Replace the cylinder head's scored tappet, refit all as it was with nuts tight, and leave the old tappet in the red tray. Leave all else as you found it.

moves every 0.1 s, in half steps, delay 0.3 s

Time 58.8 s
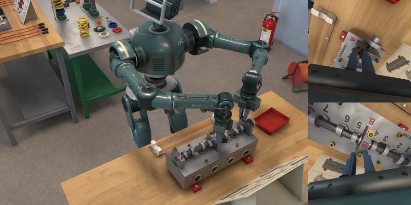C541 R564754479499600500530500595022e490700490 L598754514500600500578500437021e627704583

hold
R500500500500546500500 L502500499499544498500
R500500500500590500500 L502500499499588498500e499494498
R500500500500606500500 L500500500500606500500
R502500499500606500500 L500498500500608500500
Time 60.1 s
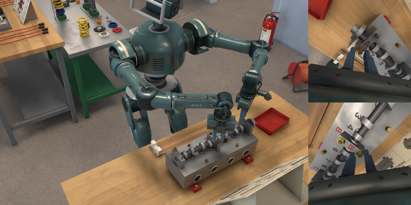C541 R564754479500600500594500465022e490700490 L598754513500600500434500425022e627704583

R500500500500608500500e501496497 L500500500500606500500e502496499
R500500500501608502500 L500500500500608500500
R500498500501608502500 L500498500500608500500
R501500502500606500500 L500498500500606500500
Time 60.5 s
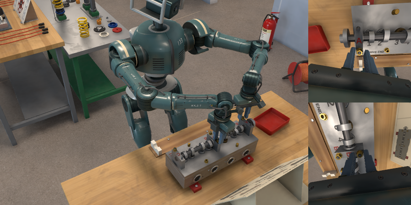C541 R564754479500600500540500408022e490700490 L598754513500600500400500496022e627703583

R500502500500606500500e497498497 L500500500500606500500e502492499
R499500498500608500500 L500500500500608500500
R500498500500608500500 L500500500500608500500
R501500502500608500500 L500502500500608500500
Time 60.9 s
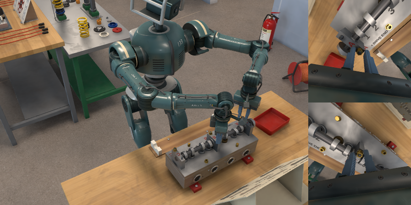C541 R564754479500600500461500408022e490700490 L598754514500600500428500569022e627703583

R500500500500608500500e499498498 L500500500498608501500
R500500500500608500500 L500500500498608501500
R500500500500608500500 L500500500500608500500
R500502500500606500500e499500498 L500502500500608500500
